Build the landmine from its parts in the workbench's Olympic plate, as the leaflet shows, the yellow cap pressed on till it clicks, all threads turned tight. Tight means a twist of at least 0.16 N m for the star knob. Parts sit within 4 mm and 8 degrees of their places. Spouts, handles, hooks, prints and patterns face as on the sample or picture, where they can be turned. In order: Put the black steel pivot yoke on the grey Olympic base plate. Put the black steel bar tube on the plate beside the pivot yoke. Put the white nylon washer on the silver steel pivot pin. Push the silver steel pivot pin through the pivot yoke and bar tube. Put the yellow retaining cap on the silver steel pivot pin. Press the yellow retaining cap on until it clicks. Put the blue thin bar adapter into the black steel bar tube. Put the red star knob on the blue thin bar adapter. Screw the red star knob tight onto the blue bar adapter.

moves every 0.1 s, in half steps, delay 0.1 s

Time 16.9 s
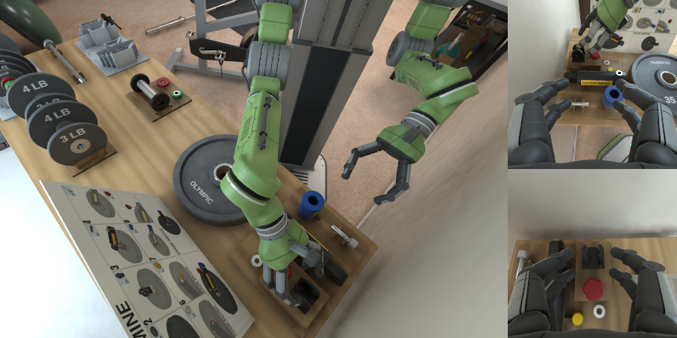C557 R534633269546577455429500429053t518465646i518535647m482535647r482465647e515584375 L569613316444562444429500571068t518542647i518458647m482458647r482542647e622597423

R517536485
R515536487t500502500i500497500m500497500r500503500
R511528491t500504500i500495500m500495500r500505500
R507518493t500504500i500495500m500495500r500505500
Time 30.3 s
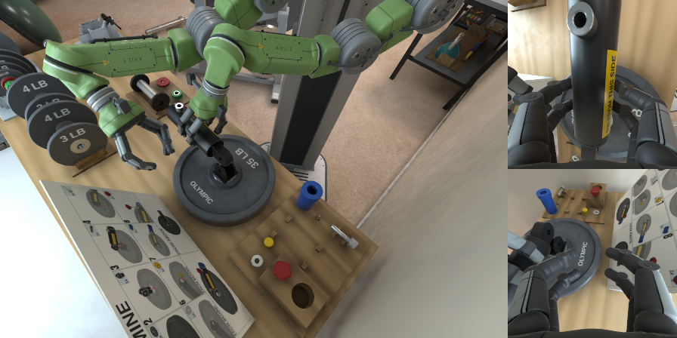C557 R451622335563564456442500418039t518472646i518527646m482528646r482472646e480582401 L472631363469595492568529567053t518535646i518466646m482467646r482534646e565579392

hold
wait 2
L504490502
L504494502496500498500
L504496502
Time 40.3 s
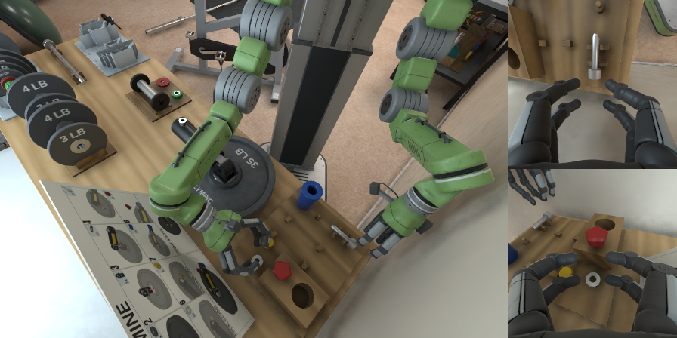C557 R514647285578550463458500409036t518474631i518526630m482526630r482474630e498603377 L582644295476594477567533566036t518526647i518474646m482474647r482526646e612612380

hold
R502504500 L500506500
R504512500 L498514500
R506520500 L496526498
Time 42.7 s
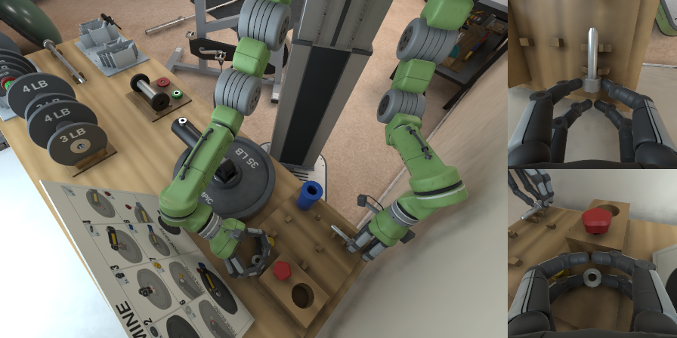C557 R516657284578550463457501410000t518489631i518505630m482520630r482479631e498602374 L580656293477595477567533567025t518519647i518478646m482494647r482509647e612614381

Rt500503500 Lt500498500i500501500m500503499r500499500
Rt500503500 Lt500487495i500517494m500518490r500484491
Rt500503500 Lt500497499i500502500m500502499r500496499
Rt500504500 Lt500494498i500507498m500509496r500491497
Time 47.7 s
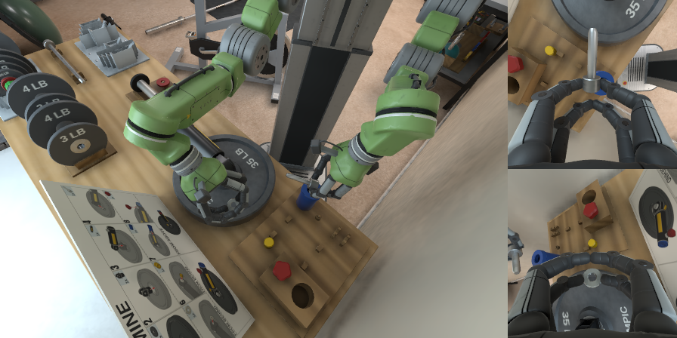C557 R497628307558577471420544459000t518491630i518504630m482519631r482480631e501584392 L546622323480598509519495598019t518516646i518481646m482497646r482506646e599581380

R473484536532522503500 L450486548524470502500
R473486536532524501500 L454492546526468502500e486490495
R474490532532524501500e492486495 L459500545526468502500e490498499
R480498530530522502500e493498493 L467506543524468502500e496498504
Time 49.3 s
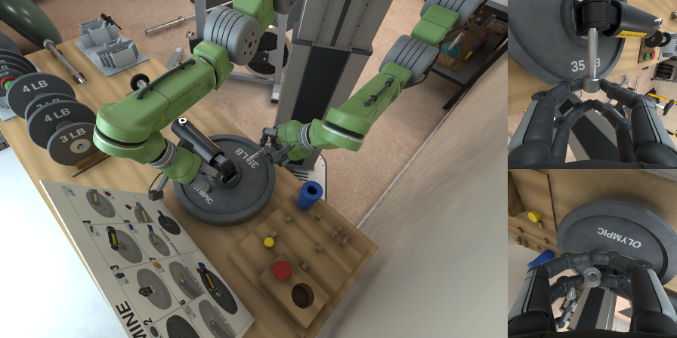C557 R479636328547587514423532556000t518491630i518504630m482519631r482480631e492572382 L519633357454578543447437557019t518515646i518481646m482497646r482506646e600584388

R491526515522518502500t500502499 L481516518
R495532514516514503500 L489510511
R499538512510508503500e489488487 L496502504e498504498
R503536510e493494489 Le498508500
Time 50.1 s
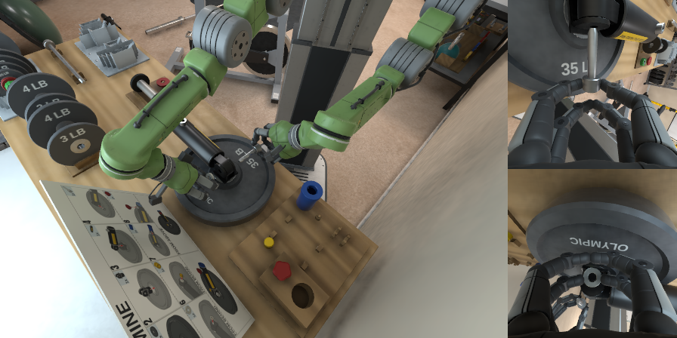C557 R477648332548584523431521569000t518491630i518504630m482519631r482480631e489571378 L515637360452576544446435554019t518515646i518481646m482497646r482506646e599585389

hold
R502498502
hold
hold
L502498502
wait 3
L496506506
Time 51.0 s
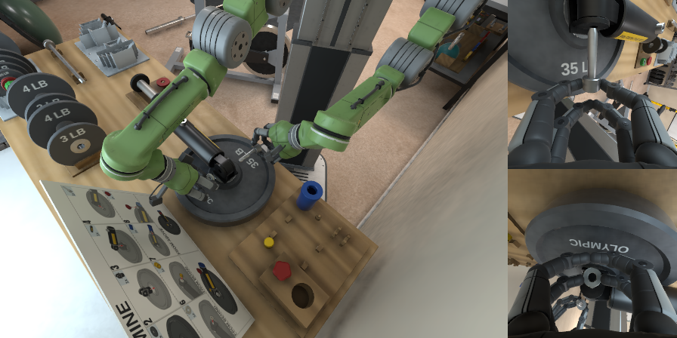C557 R477648332548585523431521569000t518491630i518504630m482519631r482480631e489571378 L515637360452576544446435554019t518515646i518481646m482497646r482506646e599585389

L491514513
L485522517500500498500
Rt500501500 L482526520
L483524517
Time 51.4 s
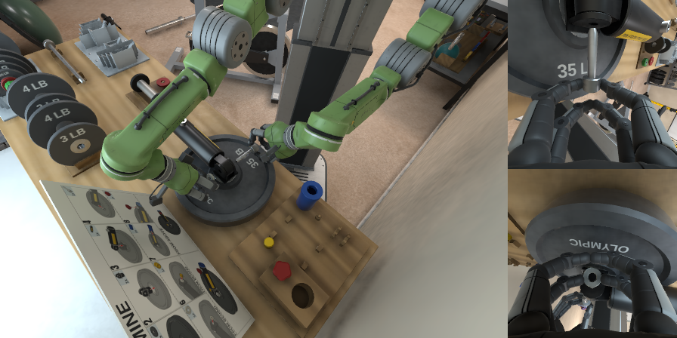C557 R477648332548585523431521569000t518491630i518504630m482519631r482480631e489571378 L512641363453577544445436554019t518515646i518481646m482497646r482506646e597586389

Rt500501499 L487516513
L492508505
L496504502
L498502500
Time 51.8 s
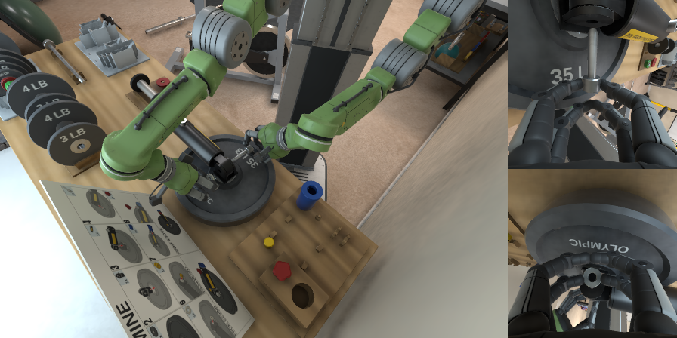C557 R477648332548585523431521569000t518491630i518504630m482519631r482480631e489571378 L510644365453577544445436554019t518515646i518481646m482497646r482506646e596587389

L496500498
L496498496
L496496494
L493496493
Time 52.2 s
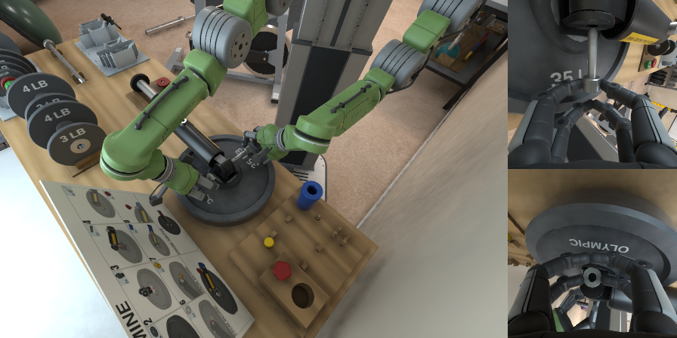C557 R477649332548585523431521569000t518491630i518504630m482519631r482480631e489571378 L508644364453577544445436554019t518515646i518481646m482497646r482506646e595586388

L493498493
L493498493
L498498496
L500498498
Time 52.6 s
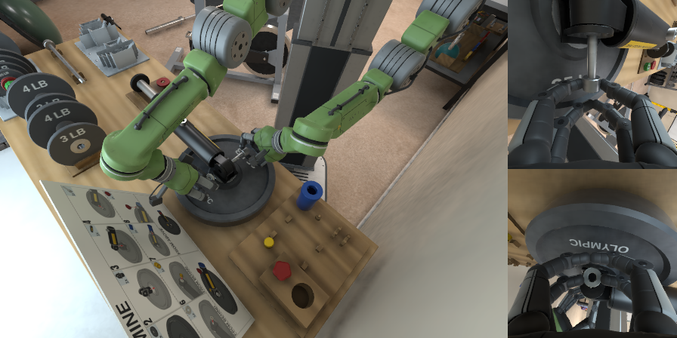C557 R477649332548585523431521569000t518491630i518504630m482519631r482480631e489571378 L507644362453577544445436554019t518515646i518481646m482497646r482506646e593586386

L502498500500500500500
Lt500474486i500540476
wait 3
L500498500
L498498498
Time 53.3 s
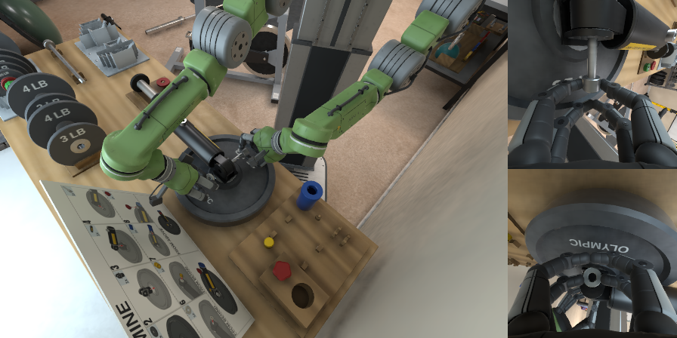C557 R477649332548585523431521569000t518491630i518504630m482519631r482480631e489571378 L507644362453577544445436554019t519515646i518481646m482497646r482506646e593586386

L496498496
L496498494
L493496493
L493496493
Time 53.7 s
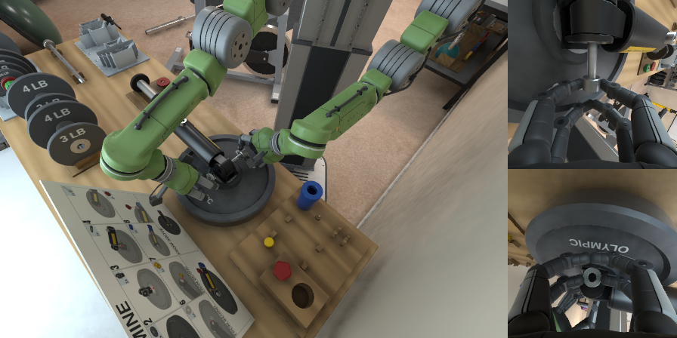C557 R477648332548585523431521569000t518491630i518504630m482519631r482480631e489571378 L505644361453577544445436554019t519515646i518481646m482497646r482506646e591585384

L494498494
L494498494
L493498493
L493498493
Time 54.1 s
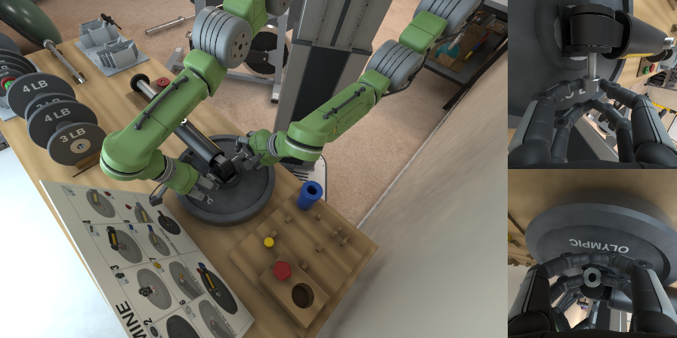C557 R477648332548585523431521569000t518491630i518504630m482519631r482480631e489571378 L504644359454577544445436554019t519515646i518481646m482497646r482506646e590584382

L493498493
L496498494
L493498493
L493498493
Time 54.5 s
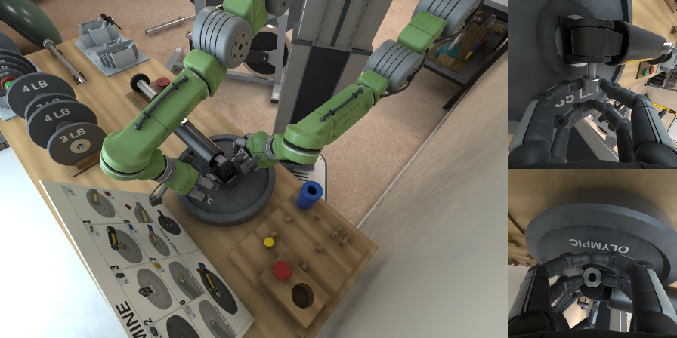C557 R477649332548585523431521569000t518491630i518504630m482519631r482480631e489571378 L502644357453577544445436554019t519515646i518481646m482497646r482506646e588583381

L493498493
L494498494
L494498494
L493498493
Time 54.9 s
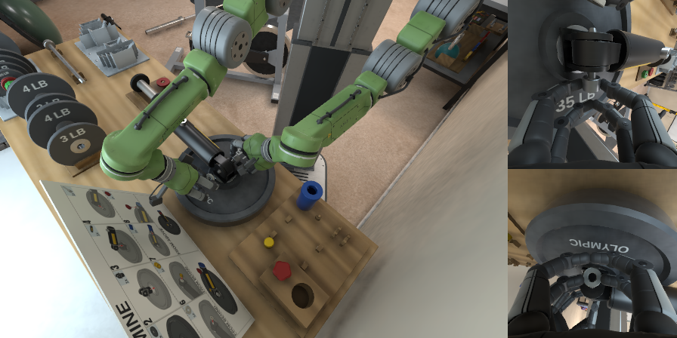C557 R477648332548585523431521569000t518491630i518504630m482519631r482480631e489571378 L500644355453577544445436554019t519515646i518481646m482497646r482506646e586582379

L493498493
L493498493
L496496494
L498498496
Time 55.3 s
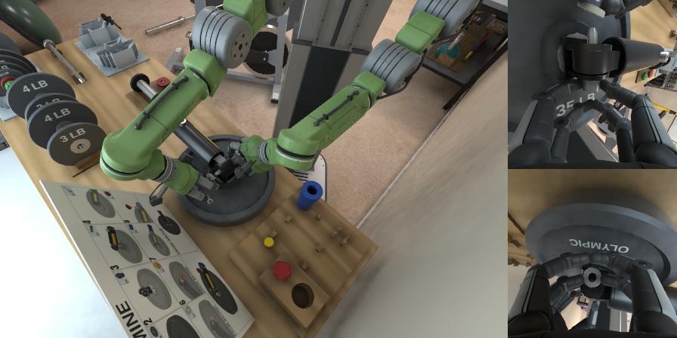C557 R477648332548585523431521569000t518491630i518504630m482519631r482480631e489571378 L498644354453577544445436554019t519515646i518481646m482497646r482506646e584581377

hold
L500498500
hold
Ri500497499
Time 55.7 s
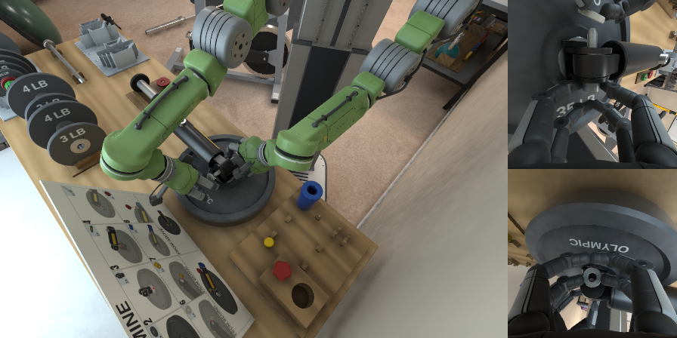C557 R477648332548585523431521569000t518491630i518504630m482519631r482480631e489571378 L498644353453577544445436554019t518515646i518481646m482497646r482506646e583581377

hold
hold
hold
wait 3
Ri500498499
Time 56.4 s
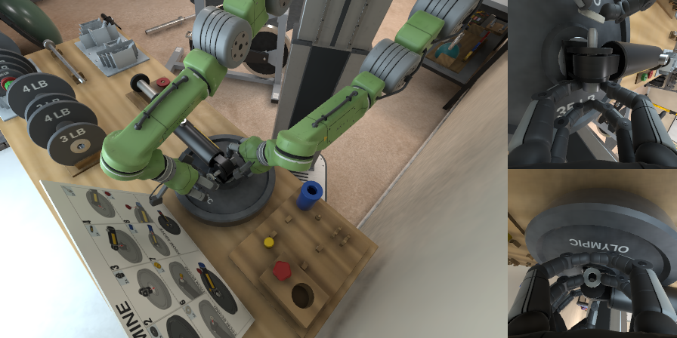C557 R477648332548585523431521569000t518491630i518504630m482519631r482480631e489571378 L498644353453577544445436554019t518516646i518481646m482497646r482506646e583581377

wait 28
Lt500474487i500540475
hold
hold
hold
hold
hold
hold
hold
Ri500499499
hold
hold
Ri500498499
hold
hold
hold
hold
hold
hold
hold
hold
hold
hold
hold
hold
hold
Ri500497499
hold
hold
hold
Rt500502499
hold
hold
R502498504
R504498506
R507498507
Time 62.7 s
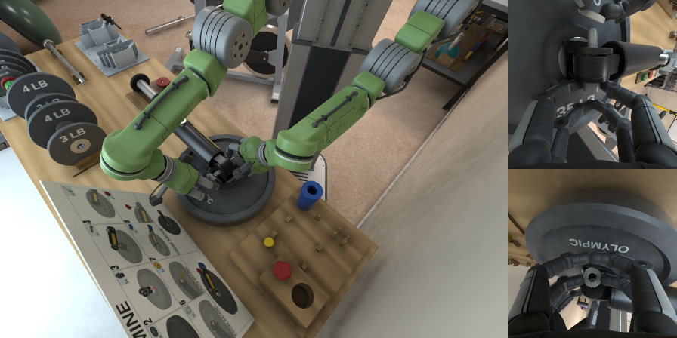C557 R477648332548585523431521569000t518491630i518504630m482519631r482480631e489571379 L498644353453577544445436554019t518516646i518481646m482497646r482506646e583581377

R511498509
R511496509
R511496511
R511498511
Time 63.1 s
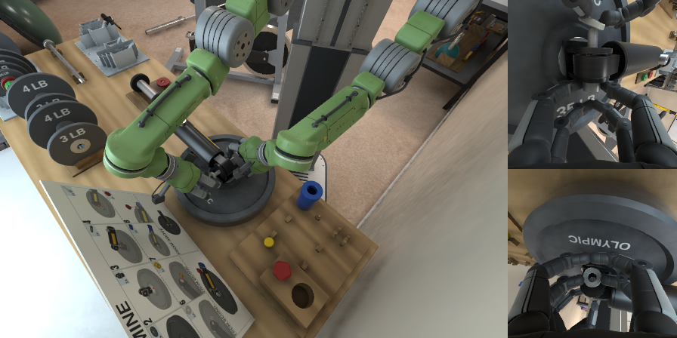C557 R479648334548585523431521569000t518491630i518504630m482519631r482480631e491572381 L498644353453577544445436554019t518516646i518481646m482497646r482506646e583581377

R511500511
R511498509t500501499i500498498
R511498511
R511498511i500498499
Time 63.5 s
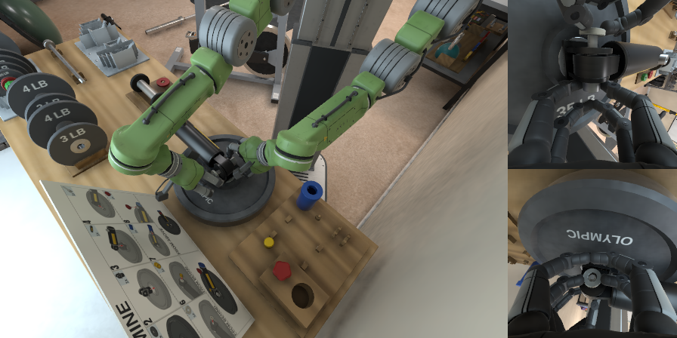C557 R481648335548585523431521569000t518491630i518504630m482519631r482480631e493572383 L498644353453577544445436554019t518516646i518481646m482497646r482506646e583581377

R511500509
R509498507
hold
hold
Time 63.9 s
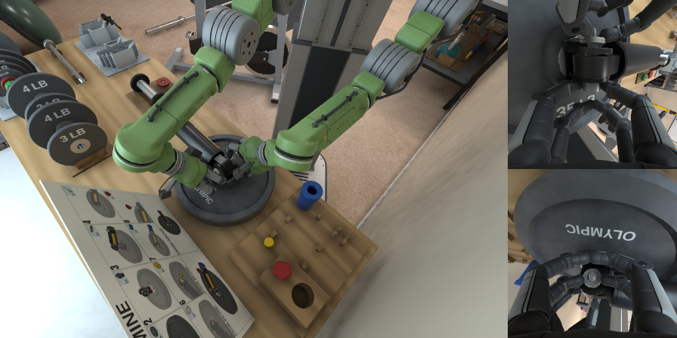C557 R482648336548585523431521569000t518491630i518504630m482519631r482480631e493573384 L498644353454577544445436554019t518516646i518481646m482497646r482506646e583581377

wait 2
Rt500501500i500499499m500497499 Lt500484493i500526488m500525485r500475486
Rt500494500i500508500m500501499r500500499 L502498502t500497499i500505499m500505498r500495498
Rt500486502i500519501m500505500r500496500 Lt500501500i500499500m500499500r500501500
Rt500483502i500522501m500507500r500494500 Lt500501500i500499500m500499500r500501500
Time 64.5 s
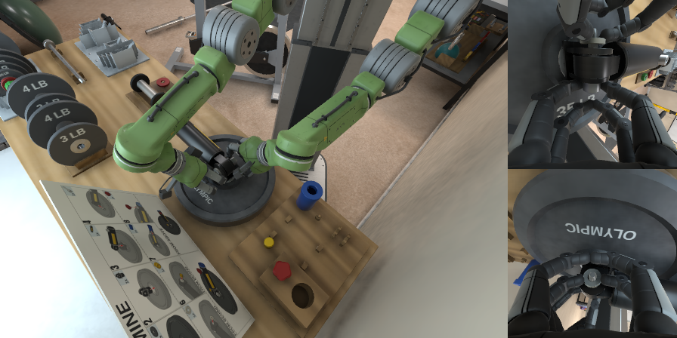C557 R482648336548584523430521569004t518487630i518508630m482519630r482480630e493573384 L498644353453577544445436554021t518517646i518480646m482496647r482507647e584581377

Rm500508501 Lt500501499i500499499m500499499r500501499
R502496504m500508501 L502498504t500502499i500499499m500498499r500502499
R500490504 L504498506498498502500t500507500i500493500m500490500r500510500
R500484504t500500499m500505502r500499500 L509500509496496504500t500509500i500488500m500483500r500516500
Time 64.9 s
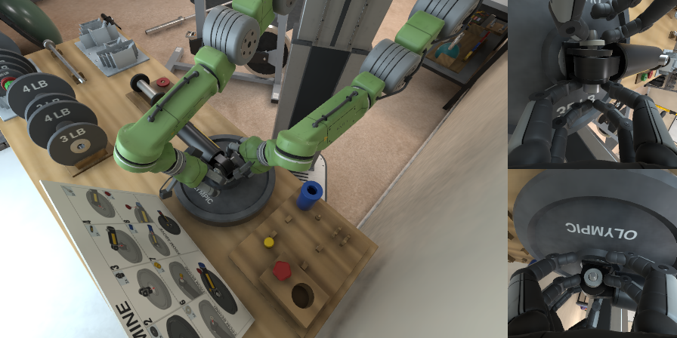C557 R482648336548584523431521569038t518473632i518527631m482526630r482474631e494572384 L498644353453577544445436554026t518520646i518478645m482493646r482510646e584581377

R498472502496500502500i500499500m500504501 L513502515493492507500t500506501i500492501m500483501
R498460496492498503500t500501499i500499500m500502501 L518502519491490509500t500501500i500496501m500489500r500508500
R499448490488496505500m500499500 L520502520491488511500t500498500
R499442486487494507500m500497500 L518500519489486513500i500502500
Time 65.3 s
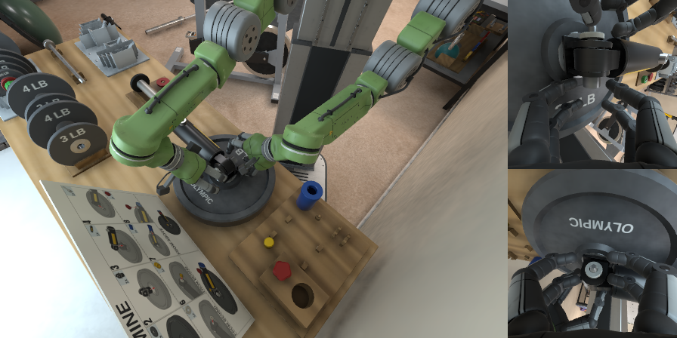C557 R481642336547586520430523568037t518473631i518526631m482530631r482474631e495569386 L500645356447577537445436554041t518526646i518469646m482476647r482524646e592586385

R499444484485494507500 L515502517489486513500i500504500
R499452486485494507500 L515502515489488511500i500505500
R501464490486494505500 L513500511493492509500i500504500
R501476492490496505500e504484506 L509498507494496506500e515508513
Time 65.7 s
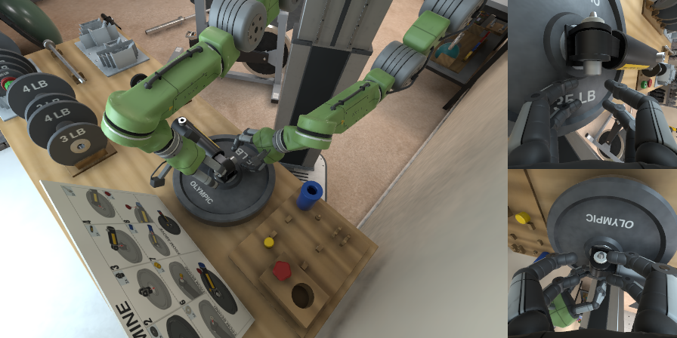C557 R481632332541590513426525562037t518473631i518526631m482527631r482473631e497567389 L503645358438574526445436554036t518525646i518473646m482475647r482525646e600590393

R502488498e500486500 Le509508507
hold
R502500502
hold
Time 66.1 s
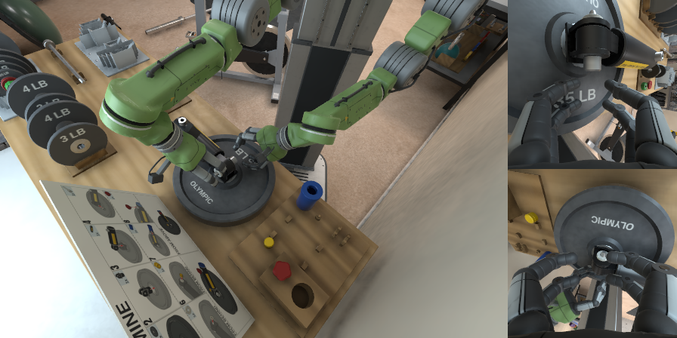C557 R480630332540591511425526560037t518473631i518526631m482527631r482473631e498565389 L503645359437574524446436555034t518525646i518475646m482475647r482525646e601591394

R502498502
hold
L502500504
R504498502
L504500502
hold
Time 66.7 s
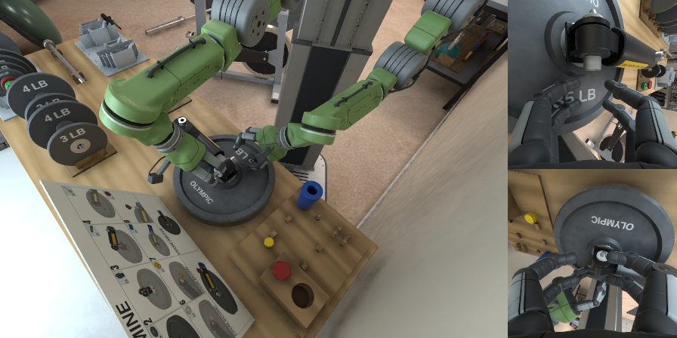C557 R481630332540591511425526560037t518473631i518526631m482527631r482473631e498565389 L503645359437574524446436555034t518525646i518475646m482475647r482525646e601591394

hold
hold
Rt500498502i500502502m500501502r500498502
Rt500490509i500512510m500511510r500488510
Rt500473516i500529516m500529516r500471516
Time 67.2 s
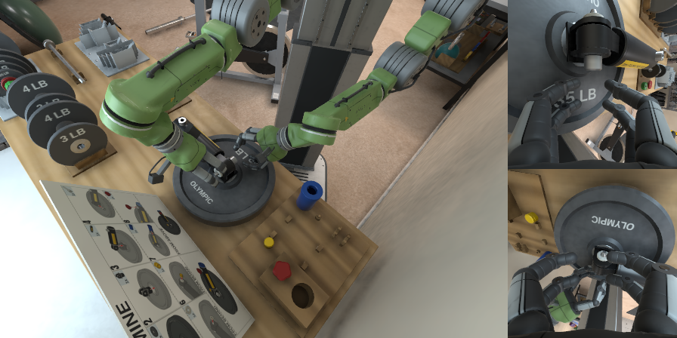C557 R481630332540591511425526560044t518470634i518530635m482530635r482470635e498565389 L503645359437573524446436555034t518525646i518475646m482475647r482525646e602591394

Rt500464513i500535513m500535513r500465513
Rt500470506i500529506m500530505r500471506
Rt500481500i500520500m500520500r500480500
Rt500490499m500510499
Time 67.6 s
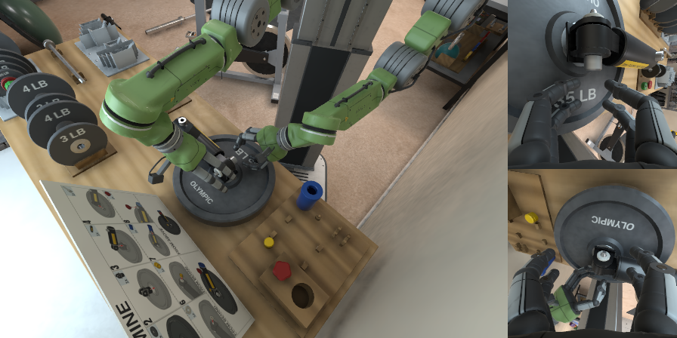C557 R481630332540591511425526560122t518431648i518569648m482570647r482430647e498565389 L503645359437573524446436555034t518525646i518475646m482475647r482525646e602591394

hold
Rt500497500
Rt500499500
R504498500498498500500t500509500i500494500m500495500r500506500 L504498502500498500500t500496500i500504500m500505500r500495500
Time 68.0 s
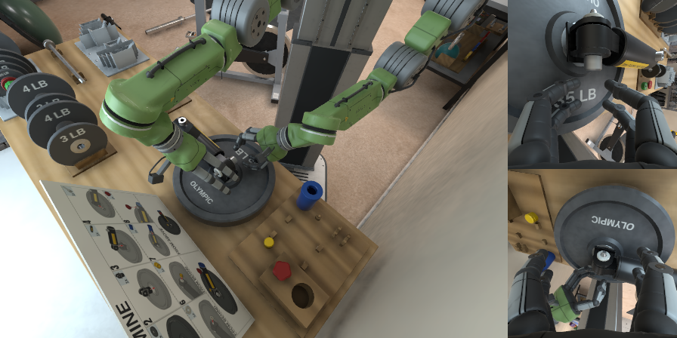C557 R481630332540591511425526560126t518425647i518574647m482574647r482426647e498565389 L503645359437573524446436555034t518525646i518475646m482475647r482525646e602591394

R508498497494496500500t500513500i500489500m500489500r500511500 L508498503
R513496491490494503500t500510499i500489500m500489500r500511500 L516498505t500496500i500504500m500505500r500495500
R521494484484490505500t500507499i500489499m500490499r500511499 L524496504t500496500i500504500m500505500r500495500
R528492478479484508500t500505500i500489500m500490500r500511500 L535498505498500502500t500496500i500504500m500505500r500495500
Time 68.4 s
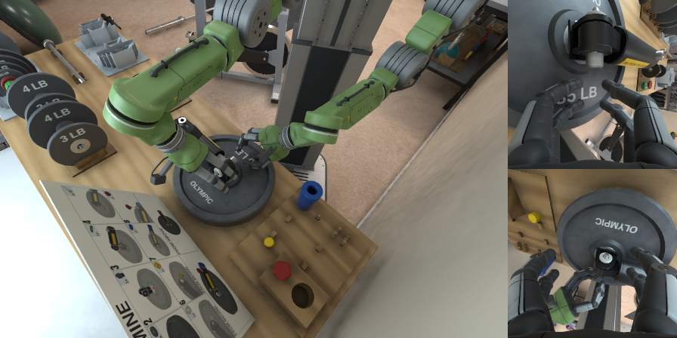C557 R483629329538592506422529555105t518439647i518560647m482561647r482439647e500566391 L506645359437574524446436554024t518520646i518479646m482481647r482519646e604591395

R534494473473482510500t500505500i500489500m500489500r500511500 L541498507498498502500t500496500i500504500m500505500r500495500
R536494469471480510500t500506500i500488500m500489500r500512500 L543498507t500496500i500504500m500505500r500495500
R536494471471480510500t500507500i500489500m500489500r500512500 L543496507498498502500t500496500i500504500m500505500r500495500
R536494471473482514500t500508500i500489500m500489500r500512500 L541498507t500496500i500504500m500505500r500495500
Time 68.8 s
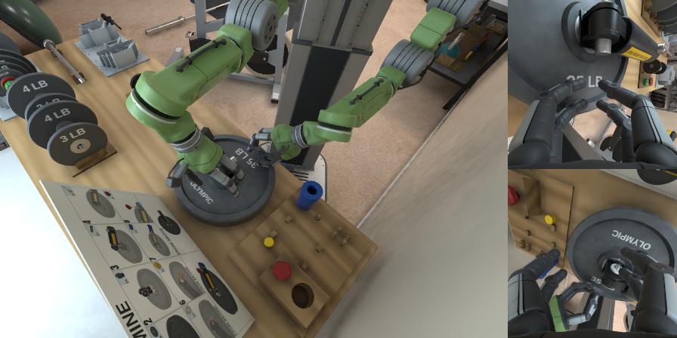C557 R489628323531595493413532538083t518447647i518546647m482547647r482454647e506571395 L514644360435573522446436554014t518514646i518484646m482487647r482513647e610592400

R540498471473482518500t500508500i500488500m500489500r500512500 L539498507t500496500i500504500m500505500r500495500
R546498470474484522500t500508500i500488500m500488500r500512500 L539498505498498500500t500496500i500504500m500505500r500495500
R552500470476486526500t500509500i500488500m500488500r500512500e535536531 L541498507498498502500t500496500i500505500m500505500r500495500e515498515
R552502472478488528500t500509500i500495500m500490500r500505500 L543498507t500496500i500505500m500505500r500495500e524496524
